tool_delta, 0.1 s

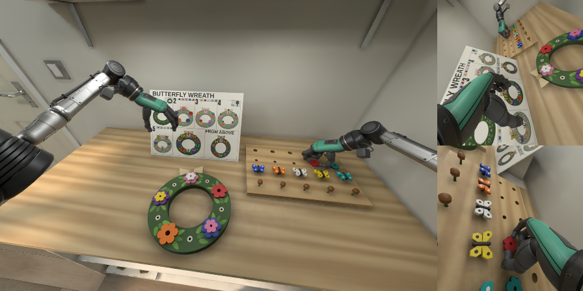R 404 458 435, 0 100 -1, -79 0 61, 17, tips 17 24 106, 17 69 108, 7 44 67, -10 40 59, -21 40 54. L -223 305 484, 0 100 0, -100 0 -9, 78, tips 15 0 124, 21 -93 125, 4 -93 125, -12 -93 122, -27 -91 108. Base. Head 3 32. Camera 482, 0 63 78, 100 1 0

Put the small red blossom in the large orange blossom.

R510505476500500500485t500505498i501494497m500500497r500501498l500500499 L500500500500500500501t500500500i500500500m500500500r500500500l499497498 B500500500
